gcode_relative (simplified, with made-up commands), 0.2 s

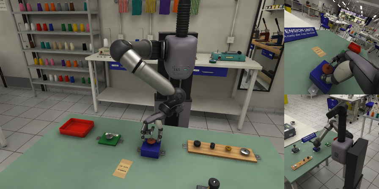R 486 -154 60, 48 -3 -88, 0 -100 3, 27, tips 12 12 104, 13 67 105, 6 37 62, -8 34 55. Base. Camera 1029 -160 501, -91 -5 -42, -5 100 0

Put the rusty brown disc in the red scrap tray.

G91 G1 X0.4 Y1.3 Z0.1 A0.0 B0.0 C0.0 S27.3
